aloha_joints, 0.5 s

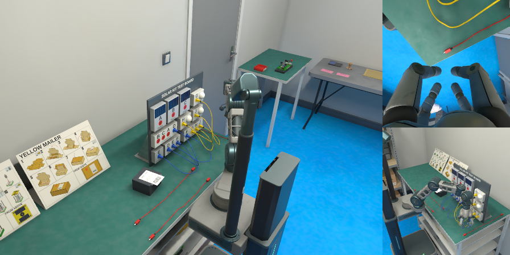R joints 72 -21 35 69 30 70 -7, 348 -578 156, -9 -16 -98, 30 -94 13, 40, tips 0 -28 157, 28 0 158, 0 30 158, -30 0 158. Torso joints 586. Base. Camera -444 1044 1214, 49 -69 -53, -80 -60 4
[1.257, -0.372, 0.607, 1.200, 0.521, 1.218, -0.118, 0.25, 0.000, -0.028, 0.157, 0.028, 0.000, 0.158, 0.000, 0.030, 0.158, -0.030, 0.000, 0.158, 0.586, 0.000, 0.000, 0.000]

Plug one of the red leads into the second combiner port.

[1.292, -0.391, 0.739, 1.036, 0.415, 1.348, 0.306, 0.25, 0.000, -0.028, 0.157, 0.028, 0.000, 0.158, 0.000, 0.030, 0.158, -0.030, 0.000, 0.158, 0.586, 0.000, 0.000, 0.000]
